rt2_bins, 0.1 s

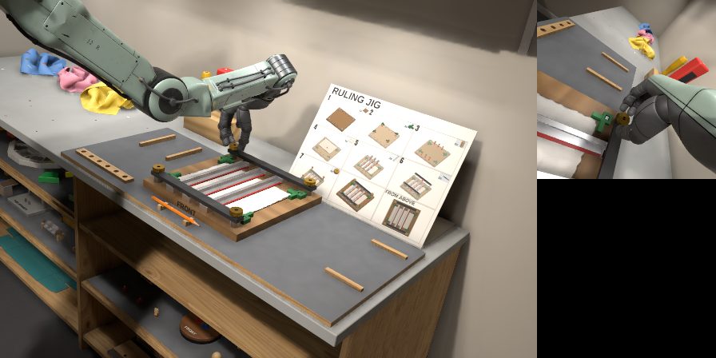R 725 16 840, 0 -1 -100, 13 99 -1, 31, tips 19 31 149, 31 81 150, 9 82 149, -13 48 80. Base. Camera -349 -937 1406, 72 55 -42, 65 -75 12

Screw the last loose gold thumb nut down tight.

0 128 128 128 128 128 128 189 128 129 128 128 127 128 128 128 128 128 128 128 128 128 128
